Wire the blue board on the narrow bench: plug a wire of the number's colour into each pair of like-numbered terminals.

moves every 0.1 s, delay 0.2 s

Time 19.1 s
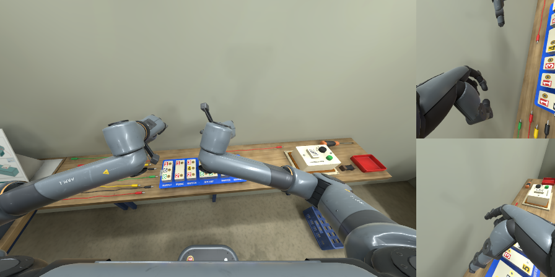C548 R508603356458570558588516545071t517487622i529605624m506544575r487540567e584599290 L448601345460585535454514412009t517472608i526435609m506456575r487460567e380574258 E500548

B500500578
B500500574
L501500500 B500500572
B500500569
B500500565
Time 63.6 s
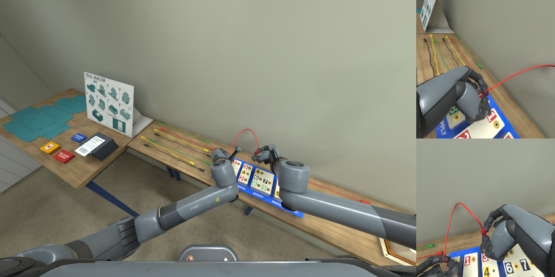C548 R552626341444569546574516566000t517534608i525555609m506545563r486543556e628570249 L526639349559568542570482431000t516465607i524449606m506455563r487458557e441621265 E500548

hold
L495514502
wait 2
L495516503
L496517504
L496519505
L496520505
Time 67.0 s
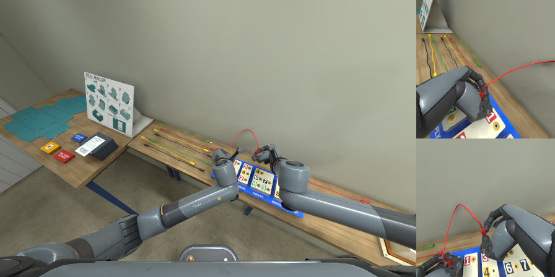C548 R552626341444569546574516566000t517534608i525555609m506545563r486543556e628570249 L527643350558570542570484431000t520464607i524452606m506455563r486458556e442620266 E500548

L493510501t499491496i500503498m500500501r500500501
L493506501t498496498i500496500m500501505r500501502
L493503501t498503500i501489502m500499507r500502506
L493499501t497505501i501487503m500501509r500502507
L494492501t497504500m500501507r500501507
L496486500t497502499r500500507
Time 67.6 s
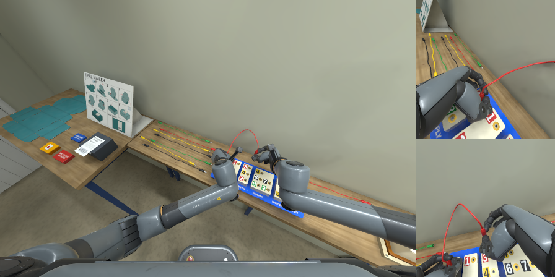C548 R552626341444569546574516566000t517534608i525555609m506545563r486543556e628570248 L526642350558570542571483432001t519467608i525445607m506455569r487459559e442620265 E500548

L496487495m500500502r500500504
L496494492t499499498
L497499493t500499500
Lt501499500
hold
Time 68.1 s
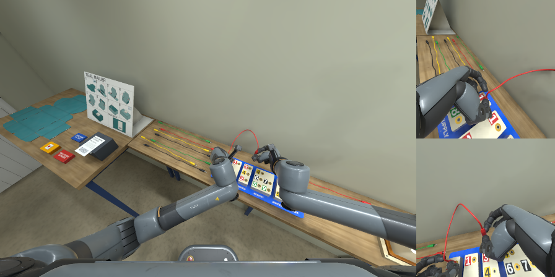C548 R552626341444569546574516566000t517534608i525555609m506545563r486543556e629570248 L525638348558570542571482432006t516470607i525438609m506456575r487460567e441621264 E500548

L501501500t501498500i500503500
Lt500496500i499505500
Lt500496500
Lt500497500i499505500
Lt500497500i499505500
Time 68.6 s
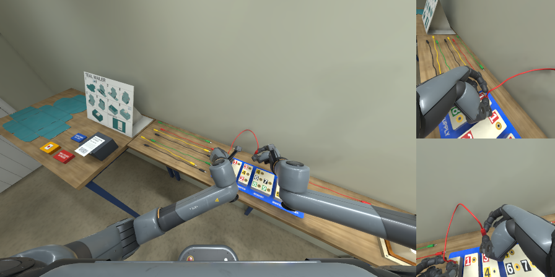C548 R552626341444569546574516566000t517534608i525555609m506545563r486543556e629570248 L525638347558569542571482432001t517467607i525442609m506456575r487460567e441621263 E500548

Lt500497500i499505500
Lt500497500i499504500
Lt501497498i500503497m500500499r500500499
Lt502493496i500507495m500500497r500500497
Lt502491495i500508494
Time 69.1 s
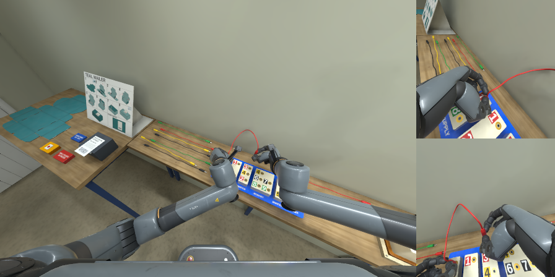C548 R552626341444569546574516566000t517534608i525555609m506545563r486543556e629570248 L525638347558569542571482432000t517465608i524446610m506456575r487460567e441621263 E500548

Lt501493496i499506496m500500497r500500497
Lt501492496i499507496m500500497r500500497
L500502501t502491495i500508495m500500497r500500497
Lt502490495i499509494m500500497r500500497
L499504500m500500497r500500497
Rt503514492i499489493 L500506500m500500497
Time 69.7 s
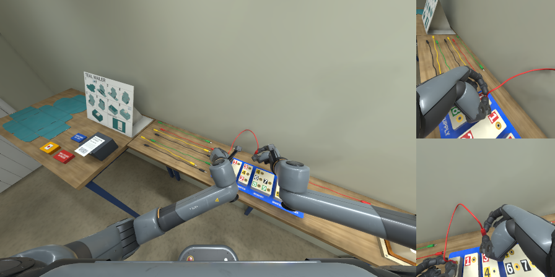C548 R552626341444569546574516566000t517534608i525555609m506545563r486543556e629570248 L525638348558569542571482432000t517465607i525447609m506456570r487460562e441621263 E500548

L500508501m500500497r500499498e498499502
L500510501
L500511501m500499498r500499499
L500511501
Li499508496m500499498r500499499
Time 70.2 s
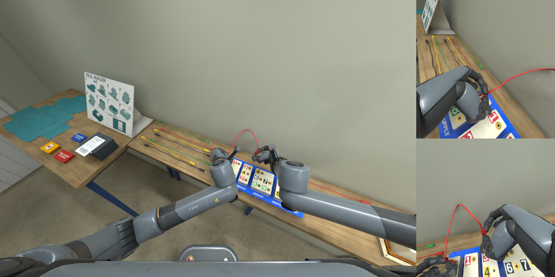C548 R552626341444569546574516566000t517534608i525555609m506545563r486543556e629570249 L525638348559569543571482431000t517466607i525447608m506456565r487459558e440621264 E500548

L500509502t500490495i499505498m500500499
Lt500491496i499505498r500499499
Lt500495499i500501501m500500501r500499500
Lt501498500i500500501m500500502r500500502
L502504503t500500502i500498504m500501511r500502510
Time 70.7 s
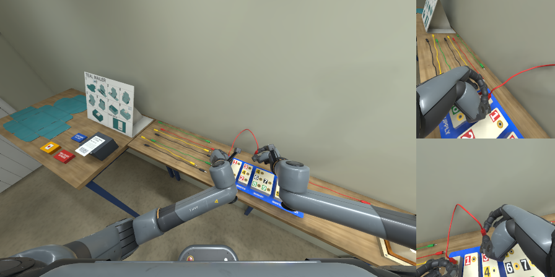C548 R552626341444569546574516566000t517534608i525555609m506545563r486543556e629570249 L525640347558569542571482432000t517463605i524451605m506455563r487458557e440621264 E500548

L502506504t500497502
L501507505
L502509505
L503507504t501496501i500499501m500500501
L503505503t502498500i500504498m500500499r500500499
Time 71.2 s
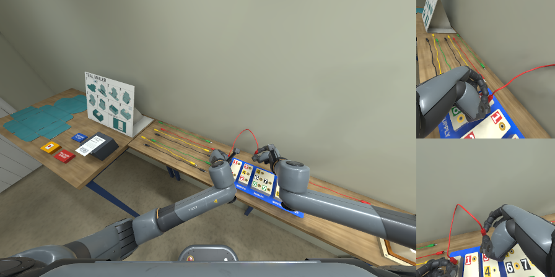C548 R552626341444569546574516566000t517534608i525555609m506545563r486543556e629570249 L524641348559569542571482432000t516461607i524449608m506456574r487460566e440621264 E500548

L504504503t503495498i499508495m500500497r500500497
Lt503492496i499511493
Lm500500497r500500497
L501501501m500500497r500500497
Li499509494m500500497r500500497
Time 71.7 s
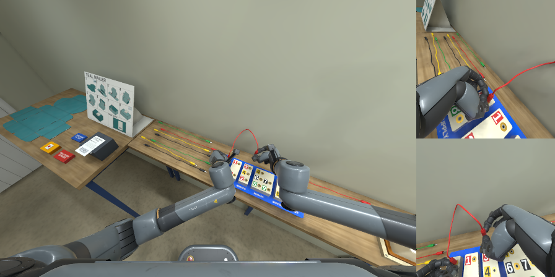C548 R552626341444569546574516566000t517535608i525555609m506545563r486543556e629570249 L524643349558569542571482432000t515458605i524451608m506456572r487459564e440621263 E500548

Lm500500497r500500497
Lt504493497i500508494m500500497r500500497
Lm500500497
Lm500500497r500499498
L502496500t504496498i500505496m500500499r500500499
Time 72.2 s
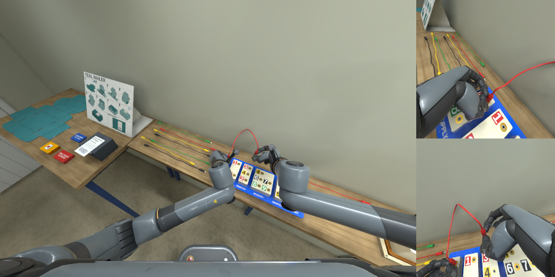C548 R552626341444569546574516566000t517535608i525555609m506545563r486543556e629570248 L524643348558570542571482432000t515457605i524451608m506456567r487459559e440621263 E500548

L501492500t503505500i501495499m500500505r500501504
L501488501t502512502i501486501m500501508r500501505
L501487501t502513503i501486501m500501508r500501506
L502487501t502512503m500500505r500500505e500498506
L502487501t502509503r500500504e498496510
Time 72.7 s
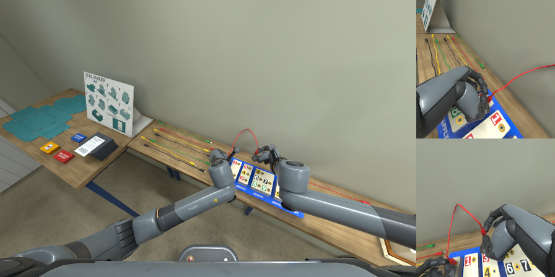C548 R552626341444569546574516566000t517535608i525555609m506545563r486543556e629570248 L524640348558570542571482432000t516463605i525442608m506457571r487460562e440621263 E500548

L501492500t501505501m500499501e498496508
L500496500t499500500
Lt500498499
hold
Lt500499500i500501501
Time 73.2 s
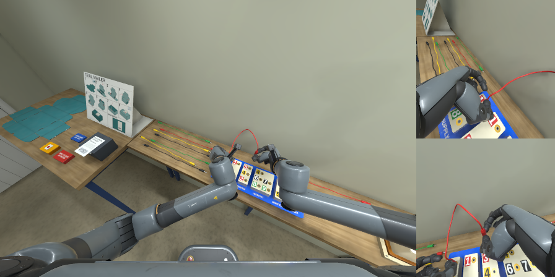C548 R552626341444569546574516566000t517535608i525555609m506545563r486543556e629570248 L524636348558570542571482432010t517473608i526436609m506456575r487460567e439620266 E500548

Li500501500
Lt500496499i500503499m500500499r500500499
Lt500497500i500502500m500499500r500499500
Lt501498499i500503499m500500499r500500499
Lt500502500i500500501m500500501r500500501
Lt500501500i500501500m500501500r500501500
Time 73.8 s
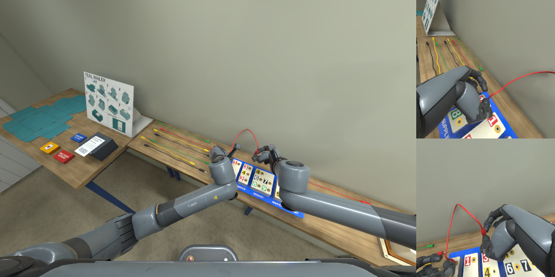C548 R552626341444569546574516566000t517535608i525555609m506545563r486543556e629570248 L524636348558569542571482432005t517469607i525438608m506456575r487460566e439620266 E500548

Lt499500501i500499501
Li500499500
L502503500t500499500
L505508499t500499500i500501500r500499500
L505508499t500495500i499505500
hold
Lt500496500i499505500
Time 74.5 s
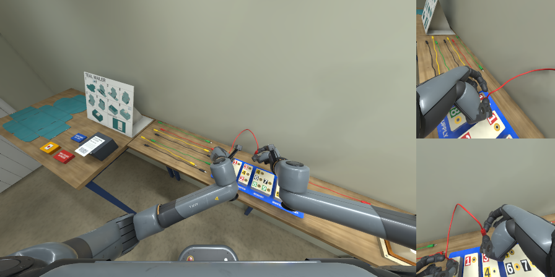C548 R552626341444569546574516566000t517535608i525555609m506545563r486543556e629570248 L525638348558570542571482432004t517469608i525439609m506457575r487460566e440620266 E500548

Lt500497500i499505500
Lt500502500i499505500
Lt500500499i500501499
Lt501495497i500504497m500500499r500500499
Lt502491496i500506496m500500497r500500497
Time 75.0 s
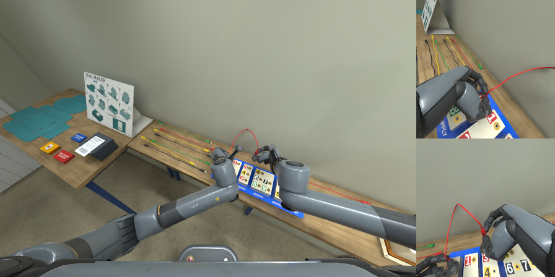C548 R552626341444569546574516566000t517535608i525555609m506545563r486543556e629570248 L526638348558569542571482432000t517466608i525446610m506457575r487459566e440620266 E500548

hold
Lt502491496i500508495m500500497r500500497
Lm500500497r500500497
L500501500m500500497
L500502500t502491496m500500497r500500497
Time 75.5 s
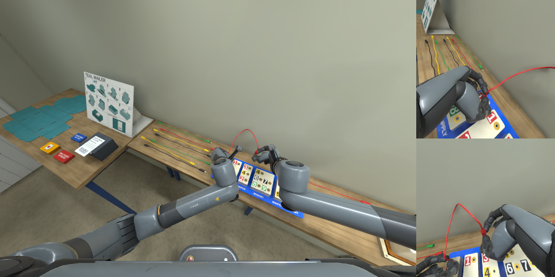C548 R552626341444569546574516566000t517535608i525555609m506545563r486543556e629570248 L526638348558569542571482432000t516465608i525446609m506457571r487459563e440620266 E500548

L500503500t502490496i499509495m500500497
L500504500t503489495i499510494m500500497r500499497
L500507500m500500497
L500509500r500499498
L499511501m500499498r500499498
Lt502489495
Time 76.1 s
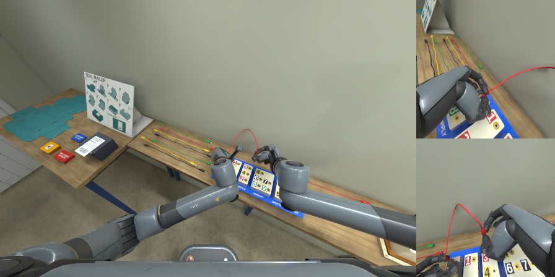C548 R552626341444569546574516566000t517535608i525555609m506545563r486543556e629570249 L526639348559569542570482431000t517464607i524448608m506457565r487458558e440620266 E500548

L498509502
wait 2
L498509501
L498510501
L499511501
hold
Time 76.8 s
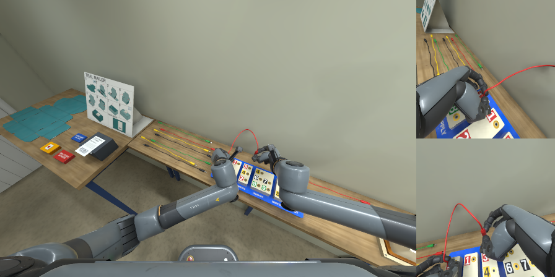C548 R552626341444569546574516566000t517535608i525555609m506545563r486543556e629570249 L526639348559569542570482431000t517465607i524449607m506456564r486458556e441620266 E500548

L498511501
hold
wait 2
L499510501
hold
L499510501
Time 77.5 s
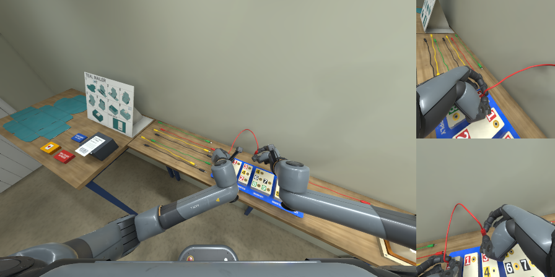C548 R552626341444569546574516566000t517535608i525555609m506545563r486543556e628570249 L526639348559569542570482431000t517464607i524449606m506456564r486458556e441620266 E500548

L499510501
hold
hold
L500511501
L500511502
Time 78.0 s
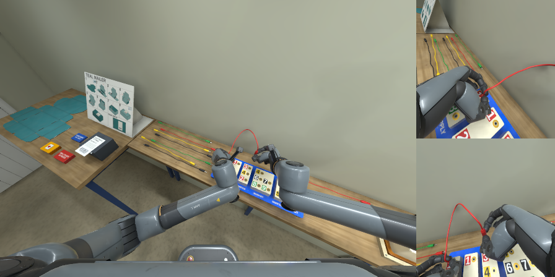C548 R552626341444569546574516566000t517535608i525555609m506545563r486543556e629570249 L527639348559569542570482431000t517464606i524449606m506456564r486458556e441620266 E500548

L501511502
L501511502
L500511502
hold
hold
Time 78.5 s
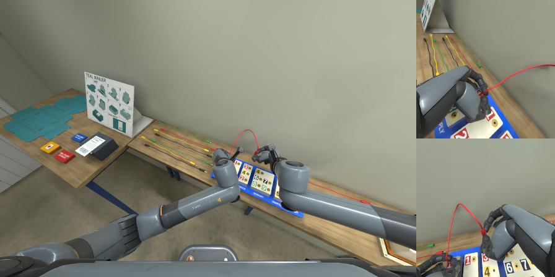C548 R552626341444569546574516566000t517535608i525555609m506545563r486543556e629570249 L528640349559569543570482431000t517464606i524449606m506456564r486458556e442620266 E500548

L499512502
L499514502
L499515502
L499516502
hold
hold
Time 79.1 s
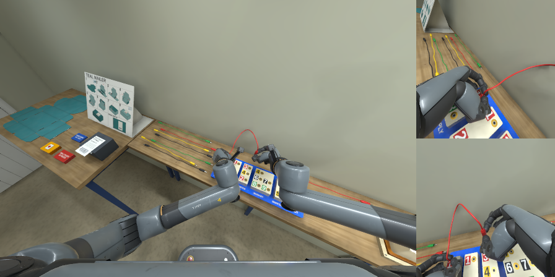C548 R552626341444569546574516566000t517535608i525555609m506545563r486543556e629570249 L528640349559569543570482431000t517464606i524449605m506456564r486458556e442620266 E500548

L498516502
L498518502
hold
L497514500
Li500506497
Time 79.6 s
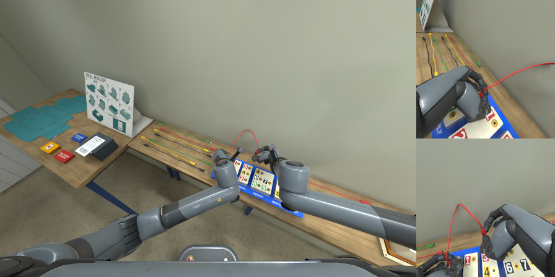C548 R552626341444569546574516566000t517535608i525555609m506545563r486543556e628570249 L528641349559569542570482431000t518462605i524450606m506456564r486458556e442620266 E500548

Lt501492497
hold
Lt501491497i499507496
R499500501 L496509500r500499501
L495504500t501495498i500502498m500500502r500500503e495500500
L495499500t500503500i501493500m500501507r500501504
